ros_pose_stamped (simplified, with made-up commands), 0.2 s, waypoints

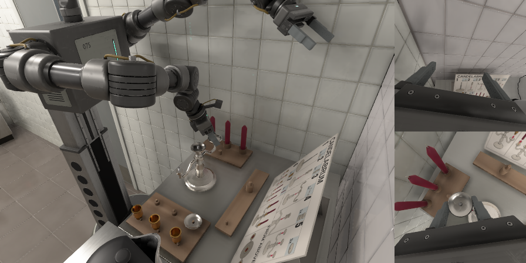R 557 -1 1010, 40 22 -89, 47 -88 0, 52. L 845 3 1371, 75 -40 -53, -46 -89 2, 110. Camera 742 -690 1507, -29 79 -54, 95 31 -5
right_pose: {position: {x: 0.5569, y: -0.0011, z: 1.0104}, orientation: {x: -0.943, y: -0.234, z: -0.228, w: 0.058}}
right_gripper: {position: 0.0523}
left_pose: {position: {x: 0.8452, y: 0.0033, z: 1.3712}, orientation: {x: 0.851, y: -0.204, z: 0.468, w: 0.124}}
left_gripper: {position: 0.1100}

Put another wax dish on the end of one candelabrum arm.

right_pose: {position: {x: 0.5567, y: -0.0009, z: 1.0076}, orientation: {x: -0.943, y: -0.234, z: -0.229, w: 0.058}}
right_gripper: {position: 0.0492}
left_pose: {position: {x: 0.8452, y: 0.0035, z: 1.3712}, orientation: {x: 0.851, y: -0.204, z: 0.469, w: 0.124}}
